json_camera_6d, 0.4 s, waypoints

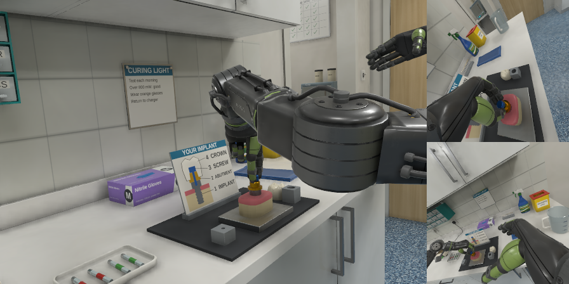R 454 -222 846, -72 57 -40, -53 -7 85, 96, tips 15 -12 123, 21 106 124, 4 106 125, -13 107 122, -28 104 102. L 90 73 740, 8 99 14, -24 15 -96, 15, tips 15 -32 124, 24 -63 125, 6 -60 125, -10 -41 57, -22 -40 52. Camera 292, -7 -99 -14
{"right": {"position": [0.454, -0.222, 0.846], "rotation": [-0.452, -0.822, -0.346, -0.526, -0.067, 0.848], "gripper": 0.096, "thumb": [0.015, -0.012, 0.123], "index": [0.021, 0.106, 0.124], "middle": [0.004, 0.106, 0.125], "ring": [-0.013, 0.107, 0.122], "little": [-0.028, 0.104, 0.102]}, "left": {"position": [0.090, 0.073, 0.740], "rotation": [0.969, -0.041, -0.244, -0.235, 0.153, -0.960], "gripper": 0.015, "thumb": [0.015, -0.032, 0.124], "index": [0.024, -0.063, 0.125], "middle": [0.006, -0.060, 0.125], "ring": [-0.010, -0.041, 0.057], "little": [-0.022, -0.040, 0.052]}}

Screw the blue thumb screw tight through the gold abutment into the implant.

{"right": {"position": [0.454, -0.223, 0.845], "rotation": [-0.452, -0.822, -0.346, -0.526, -0.068, 0.848], "gripper": 0.096, "thumb": [0.015, -0.012, 0.123], "index": [0.021, 0.106, 0.124], "middle": [0.004, 0.106, 0.125], "ring": [-0.013, 0.107, 0.122], "little": [-0.028, 0.104, 0.102]}, "left": {"position": [0.090, 0.073, 0.738], "rotation": [0.871, -0.137, 0.473, 0.485, 0.082, -0.870], "gripper": 0.025, "thumb": [0.015, -0.028, 0.124], "index": [0.024, -0.067, 0.125], "middle": [0.007, -0.068, 0.125], "ring": [-0.010, -0.040, 0.064], "little": [-0.021, -0.039, 0.056]}}
